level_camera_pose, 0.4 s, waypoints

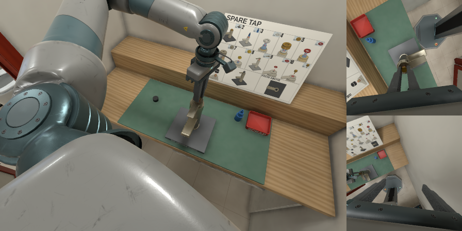R 416 -59 93, 12 99 -7, 54 -12 -83, 128. L 99 477 414, 0 100 0, -67 0 -74, 18. Base. Head 44 56. Camera 717, 0 83 56, 100 0 0
R604485273512599493554488417128 L525619353500600500433500426018 B500500500 E500500

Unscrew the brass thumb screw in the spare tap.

L525619353500600500433500425032 E499500
